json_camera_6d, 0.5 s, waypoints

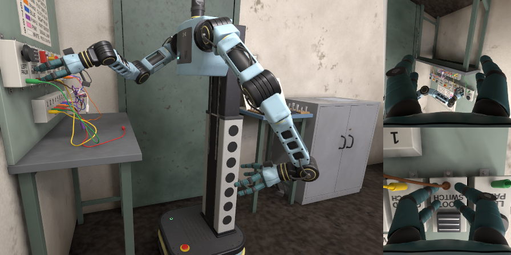R -516 -187 764, -89 40 -20, 31 22 -93, 26, tips 18 -21 131, 19 21 131, -19 21 131, -19 -21 131. L 192 193 821, -85 27 46, -37 33 -87, 112, tips 19 66 131, 19 -66 131, -19 -66 131, -19 66 131. Base. Camera 1101, 2 -97 -24
{"right": {"position": [-0.516, -0.187, 0.764], "rotation": [0.325, 0.892, 0.315, 0.306, 0.216, -0.927], "gripper": 0.026, "thumb": [0.018, -0.021, 0.131], "index": [0.019, 0.021, 0.131], "middle": [-0.019, 0.021, 0.131], "ring": [-0.019, -0.021, 0.131]}, "left": {"position": [0.192, 0.193, 0.821], "rotation": [0.385, 0.905, 0.182, -0.368, 0.332, -0.869], "gripper": 0.112, "thumb": [0.019, 0.066, 0.131], "index": [0.019, -0.066, 0.131], "middle": [-0.019, -0.066, 0.131], "ring": [-0.019, 0.066, 0.131]}, "base": [0.000, 0.000, 0.000]}

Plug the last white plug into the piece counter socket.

{"right": {"position": [-0.498, -0.195, 0.767], "rotation": [0.366, 0.863, 0.348, 0.334, 0.227, -0.915], "gripper": 0.025, "thumb": [0.018, -0.021, 0.131], "index": [0.019, 0.021, 0.131], "middle": [-0.019, 0.021, 0.131], "ring": [-0.019, -0.020, 0.131]}, "left": {"position": [0.192, 0.193, 0.821], "rotation": [0.385, 0.905, 0.181, -0.368, 0.330, -0.869], "gripper": 0.112, "thumb": [0.019, 0.066, 0.131], "index": [0.019, -0.066, 0.131], "middle": [-0.019, -0.066, 0.131], "ring": [-0.019, 0.066, 0.131]}, "base": [0.000, 0.000, 0.000]}
